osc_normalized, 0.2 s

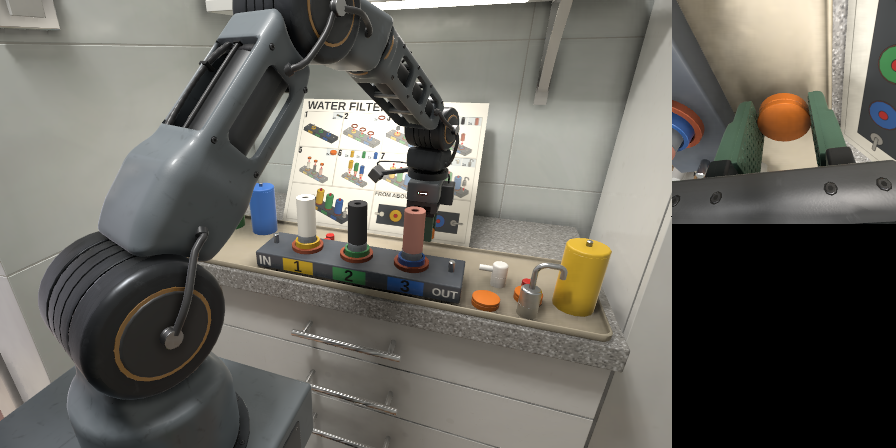R 543 -174 59, 0 0 -100, 100 0 0, 40. Camera -133 -261 364, 85 33 -40, 36 -93 -2

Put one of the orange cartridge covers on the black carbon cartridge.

[-0.060, 0.060, 0.260, 0.000, 0.000, 0.000, 0.28]
